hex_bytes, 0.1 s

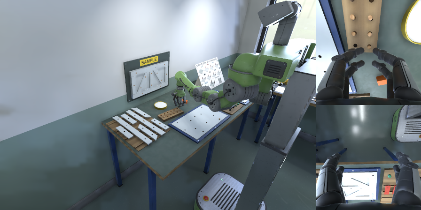R 913 680 1309, 0 100 0, -73 0 -68, 126, tips 18 -74 147, 18 74 147, -18 74 147, -18 -74 147. L 179 751 1265, 0 100 -1, -60 1 80, 19, tips 18 17 146, 18 -18 146, -18 -17 146, -18 17 146. Base. Camera 809, 0 51 86, 100 0 0

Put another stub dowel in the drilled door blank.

800800800800800800000800800800800800800800800800800800800800800800800800800D86800800800800800800800800800800800800800800800
